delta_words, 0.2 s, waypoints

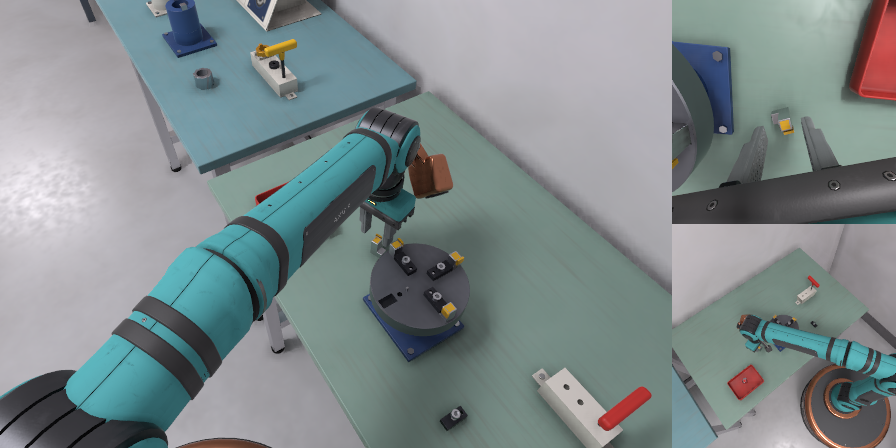R 73 712 544, 0 100 0, -77 0 64, 39. Camera 779, 0 78 62, 100 0 0

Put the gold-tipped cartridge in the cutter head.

R left 1 down 22 ccw 1
